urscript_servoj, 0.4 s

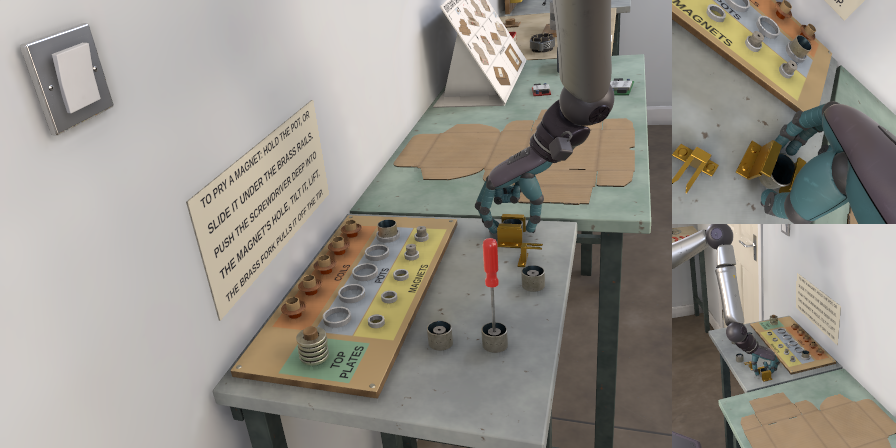R joints 13 67 -28 102 -60 -46 42, 496 -218 13, 0 0 -100, 100 9 0, 44, tips 15 17 124, 24 76 125, 7 77 125, -10 40 66, -21 39 59. Torso joints 787. Base. Camera 242 772 554, 46 -77 -44, -88 -44 -15
servoj([0.2349, 1.1688, -0.4930, 1.7869, -1.0403, -0.8101, 0.7344])
rq_move(137)
set_thumb([0.015, 0.017, 0.124])
set_index([0.024, 0.076, 0.125])
set_middle([0.007, 0.077, 0.125])
set_ring([-0.010, 0.040, 0.066])
set_little([-0.021, 0.039, 0.059])
set_torso([0.787])
set_base([0.000, 0.000, 0.0000])

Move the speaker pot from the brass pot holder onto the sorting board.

servoj([0.2342, 1.1672, -0.4933, 1.7877, -1.0405, -0.8096, 0.7349])
rq_move(166)
set_thumb([0.015, 0.023, 0.124])
set_index([0.024, 0.070, 0.125])
set_middle([0.007, 0.072, 0.125])
set_ring([-0.010, 0.041, 0.066])
set_base([0.000, 0.000, -0.0003])
